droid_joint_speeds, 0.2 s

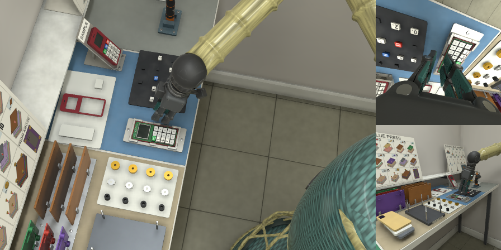R joints 100 27 70 117 81 59 -123, 633 82 861, 16 23 -96, -59 80 9, 20. Torso joints 609. Base. Camera 158 548 2245, 26 -32 -91, -70 -71 5

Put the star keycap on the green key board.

[0.05, 0.17, -0.09, -0.35, 0.31, 0.14, -0.65, 0.82, -0.006, 0.000, 0.000, 0.00]
